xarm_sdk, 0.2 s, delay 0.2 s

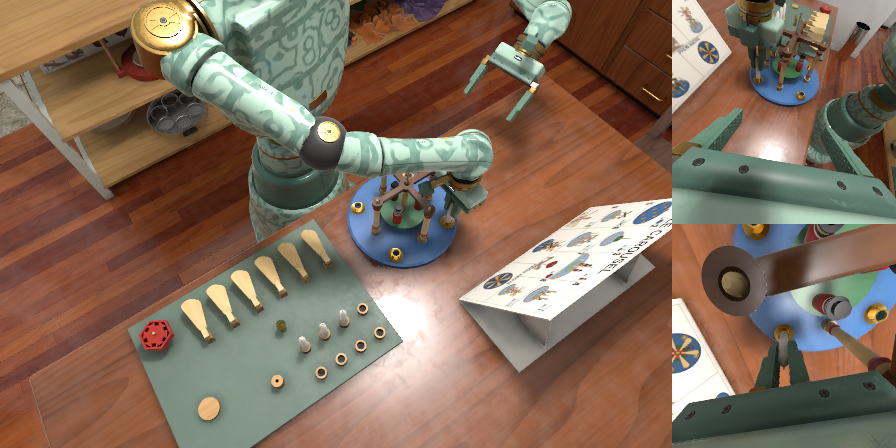R 528 29 839, 0 0 -100, -96 27 0, 13. L 455 255 945, -6 -77 -63, -100 9 0, 110. Base. Camera 716 -517 1765, -35 33 -88, 75 66 -5
right.set_servo_cartesian([528.4, 29.0, 839.3, 180.0, 0.0, -105.4])
right.set_gripper_position(99)
left.set_servo_cartesian([454.5, 255.2, 944.5, -179.6, -50.8, -95.2])
left.set_gripper_position(850)
base.move(0.0, 0.0, 0.0)

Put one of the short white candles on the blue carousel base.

right.set_servo_cartesian([528.9, 29.0, 830.8, 180.0, 0.1, -105.4])
right.set_gripper_position(0)
left.set_servo_cartesian([454.4, 255.1, 944.6, -179.6, -50.8, -95.2])
